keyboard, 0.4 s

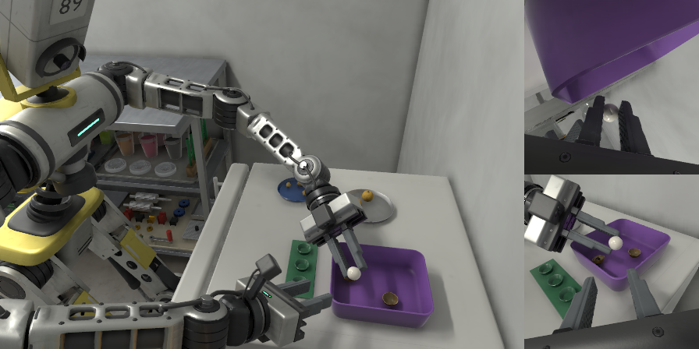R 68 532 435, 75 37 55, 64 -16 -75, 38. L 143 538 495, 27 34 -90, 76 -65 -2, 19. Base. Camera 1467, -2 56 83, 100 3 0

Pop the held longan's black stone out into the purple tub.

L> a17 r15 w4 i10 e13 l16 x2
